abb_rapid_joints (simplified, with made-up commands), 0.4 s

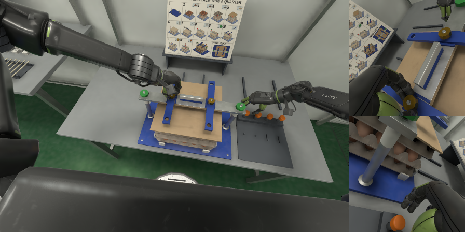R joints 76 54 -111 63 -36 46 93, 515 -342 812, 0 2 -100, 41 91 1, 38, tips 15 20 125, 24 73 126, 7 73 125, -10 40 66, -22 39 60. L joints 110 31 -129 114 -125 34 -113, 464 56 952, 0 0 -100, -79 62 0, 20, tips 15 -30 124, 24 -65 125, 7 -64 126, -10 -43 56, -22 -42 51. Torso joints 460. Base. Camera 92 5 1413, 50 5 -86, 10 -99 0
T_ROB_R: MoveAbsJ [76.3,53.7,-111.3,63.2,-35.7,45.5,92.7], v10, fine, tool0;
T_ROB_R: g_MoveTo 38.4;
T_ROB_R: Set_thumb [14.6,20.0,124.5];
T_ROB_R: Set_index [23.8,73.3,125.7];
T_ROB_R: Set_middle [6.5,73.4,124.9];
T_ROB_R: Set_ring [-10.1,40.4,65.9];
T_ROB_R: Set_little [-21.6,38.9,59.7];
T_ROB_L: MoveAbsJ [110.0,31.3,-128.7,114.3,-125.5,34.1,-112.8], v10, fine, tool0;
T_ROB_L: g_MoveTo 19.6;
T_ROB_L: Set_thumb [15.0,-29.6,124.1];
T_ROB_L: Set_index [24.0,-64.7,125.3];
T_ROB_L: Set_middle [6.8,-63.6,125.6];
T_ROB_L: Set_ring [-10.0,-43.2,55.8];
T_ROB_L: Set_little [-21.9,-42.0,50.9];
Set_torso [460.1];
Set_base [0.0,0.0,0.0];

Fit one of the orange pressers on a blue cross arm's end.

T_ROB_R: MoveAbsJ [76.3,53.7,-111.4,63.2,-35.7,45.5,92.7], v10, fine, tool0;
T_ROB_R: Set_thumb [14.7,20.0,124.5];
T_ROB_R: Set_ring [-10.1,40.4,65.5];
T_ROB_R: Set_little [-21.2,38.8,59.3];
T_ROB_L: MoveAbsJ [110.4,31.1,-128.6,114.3,-124.6,34.1,-113.1], v10, fine, tool0;
T_ROB_L: g_MoveTo 4.7;
T_ROB_L: Set_thumb [13.8,-43.2,120.0];
T_ROB_L: Set_index [22.6,-57.0,123.3];
T_ROB_L: Set_middle [6.7,-57.3,123.4];
T_ROB_L: Set_ring [-10.1,-43.4,55.6];
T_ROB_L: Set_little [-21.5,-42.0,51.0];
